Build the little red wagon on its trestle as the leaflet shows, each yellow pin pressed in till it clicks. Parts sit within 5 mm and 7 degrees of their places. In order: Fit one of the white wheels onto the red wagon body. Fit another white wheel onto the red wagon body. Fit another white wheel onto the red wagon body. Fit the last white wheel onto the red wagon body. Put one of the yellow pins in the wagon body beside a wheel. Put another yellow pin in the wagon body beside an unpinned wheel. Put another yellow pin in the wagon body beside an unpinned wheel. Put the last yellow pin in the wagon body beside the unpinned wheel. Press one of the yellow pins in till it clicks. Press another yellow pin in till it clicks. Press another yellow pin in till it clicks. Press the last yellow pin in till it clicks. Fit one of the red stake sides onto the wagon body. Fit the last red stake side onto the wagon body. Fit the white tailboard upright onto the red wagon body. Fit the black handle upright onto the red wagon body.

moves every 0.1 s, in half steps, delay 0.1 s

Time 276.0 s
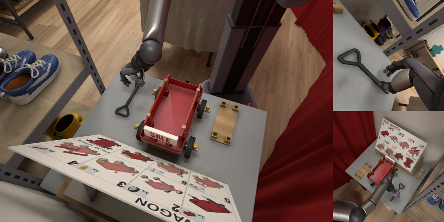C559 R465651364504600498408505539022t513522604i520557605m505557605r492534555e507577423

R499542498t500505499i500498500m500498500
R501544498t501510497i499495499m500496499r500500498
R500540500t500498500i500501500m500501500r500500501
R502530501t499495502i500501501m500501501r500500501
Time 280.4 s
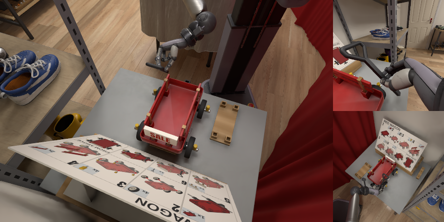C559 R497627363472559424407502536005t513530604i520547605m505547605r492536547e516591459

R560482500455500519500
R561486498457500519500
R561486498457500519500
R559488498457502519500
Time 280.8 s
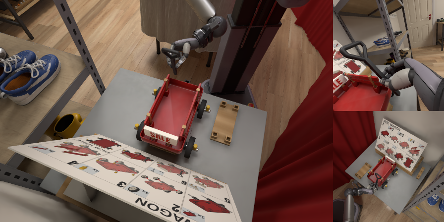C559 R506623363467534412407501536005t513530604i520547605m505547605r492536547e518594460

R557490497457500519500
R551498498460500518500
R542508497467500514500
R530516498478500511500
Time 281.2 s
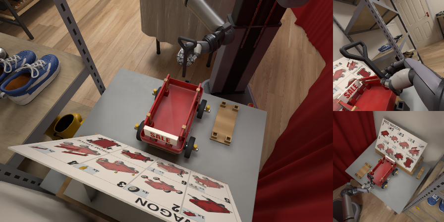C559 R515622363464508407407500536005t513530604i520547605m505547605r492536547e517598455

R517518499488500505500
R509514498
R504508499
hold
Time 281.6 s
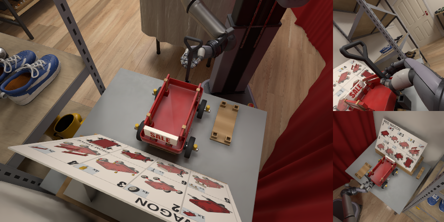C559 R518624362464500407407500536005t513530604i520547605m505547605r492536547e517602451

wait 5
R502500499
hold
R501500498
hold
hold
hold
R502500499
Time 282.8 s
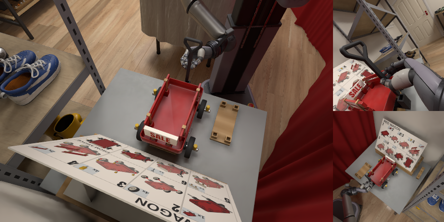C559 R518624362464500407407500536005t513530604i520547605m505547605r492536547e517602451

R502502499
R502506499501500498500
R502508499
R504510499499500496500
R504512499
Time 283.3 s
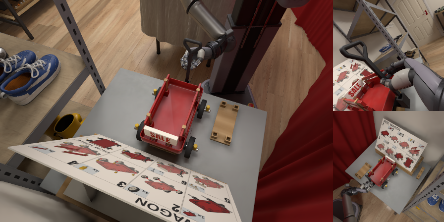C559 R518626362464501407407501536005t513530604i520547605m505547605r492536547e518603451

R502512499
R502512499
R502512501
R502514501
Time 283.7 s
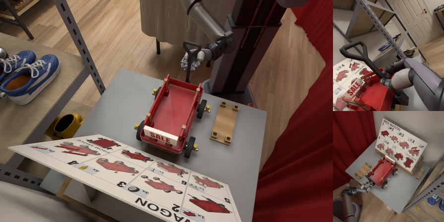C559 R518627362464501407407502536005t513530604i520547605m505547605r492536547e518604451

R502514501
R502512499
R502512499
R502512499
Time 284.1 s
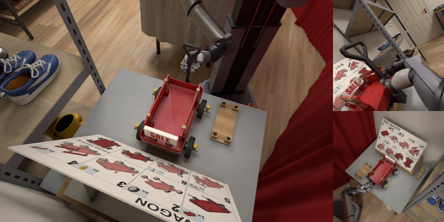C559 R518630362464501407407502536005t513530604i520547605m505547605r492536547e519605451

R501512498
R501512498
R502512499
R502512501
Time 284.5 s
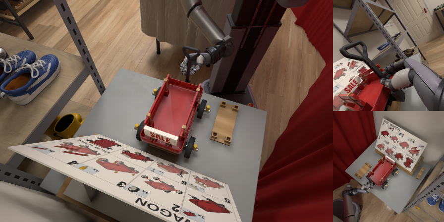C559 R518632362464501407407502536005t513530604i520547605m505547605r492536547e519606450

R502510501i497490497m500492496r500501499
hold
hold
hold
